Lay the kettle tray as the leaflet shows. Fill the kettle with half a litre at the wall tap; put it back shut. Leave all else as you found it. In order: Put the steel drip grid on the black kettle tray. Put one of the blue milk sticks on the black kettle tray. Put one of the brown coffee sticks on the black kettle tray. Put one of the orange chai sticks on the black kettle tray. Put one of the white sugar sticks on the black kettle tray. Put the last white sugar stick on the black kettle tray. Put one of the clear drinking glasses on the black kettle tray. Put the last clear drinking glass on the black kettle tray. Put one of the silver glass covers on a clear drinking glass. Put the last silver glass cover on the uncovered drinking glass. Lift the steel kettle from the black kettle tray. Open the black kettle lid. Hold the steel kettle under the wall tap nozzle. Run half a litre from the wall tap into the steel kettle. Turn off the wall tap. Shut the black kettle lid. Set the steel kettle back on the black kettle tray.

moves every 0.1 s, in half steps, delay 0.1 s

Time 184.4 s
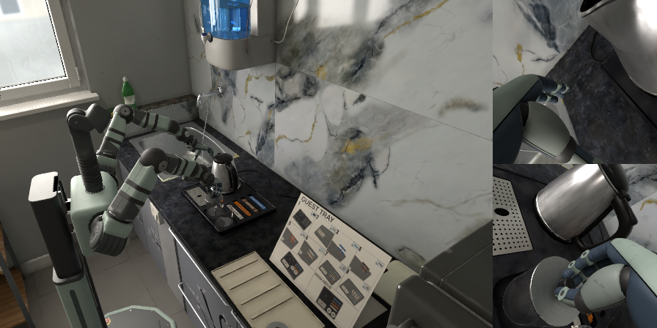C531 R457747609500600501546499589010t513527604i518550605m503551605r490546603e418659534 L439747685500600499420499440081t512519599i517403601m503402600r489401597e359665652

Rt500502500i500499500m500499500
Rt500499500i501500500m499500500
Ri501501500m499501500r500501500
Rt500499500i500502500r500502500
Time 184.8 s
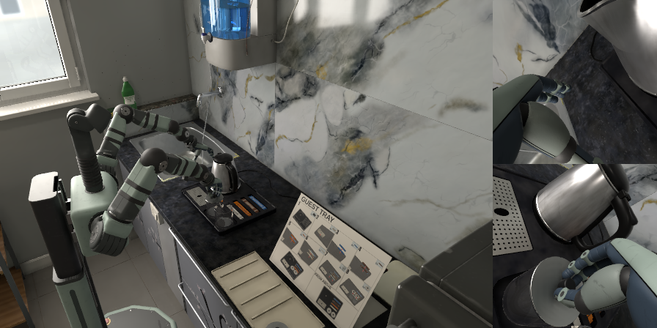C531 R457747609500600500546500589013t513525604i518551605m502552605r490546603e418659534 L439747685500600499420499440081t512519599i517403601m503402600r489401597e359665652

Rm500501500
Rt500497500i500503500m500503500r500504500
Rt500492500i500507500m500507500r500508500
Rt500488500i500510500m501510500r500511500
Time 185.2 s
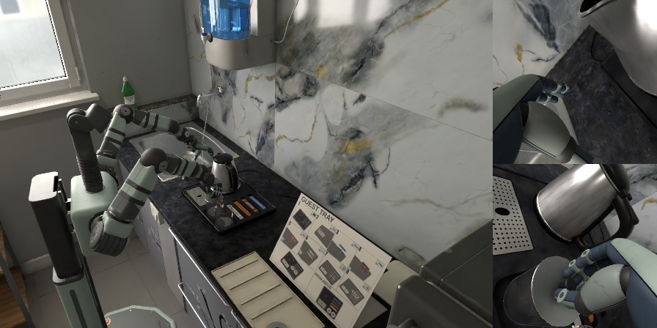C531 R456747609500600500546500589019t513523604i518554605m502555605r490551602e418659534 L439747685500600499420499440081t512519599i517403601m503402600r489401597e359665652

Rt500485500i500511501m501511500r500513500
Rt500490500r500510500
Rt500497500i500504500r500508500
Rt500502500
